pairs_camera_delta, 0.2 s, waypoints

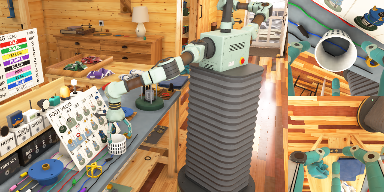R 664 -478 2390, 1 93 36, -78 23 -57, 30, tips 0 -23 146, 20 12 147, -20 12 147. L -139 196 1517, 2 93 36, -59 -28 75, 110, tips 0 63 147, 55 -32 147, -54 -32 147. Base. Camera 1601, -1 -93 -36

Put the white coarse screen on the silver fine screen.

R: position x=+0 y=+0 z=+0 grip=+1 thumb thumb_x=+0 thumb_y=+0 thumb_z=+0 index index_x=-1 index_y=-1 index_z=+1 middle middle_x=+0 middle_y=-1 middle_z=+1 | L: position x=+0 y=+7 z=+3 grip=+1 thumb thumb_x=+0 thumb_y=-1 thumb_z=+0 index index_x=+0 index_y=+0 index_z=+0 middle middle_x=+0 middle_y=+0 middle_z=+0 | base forward=+0 left=+0 turn_left=+0.0
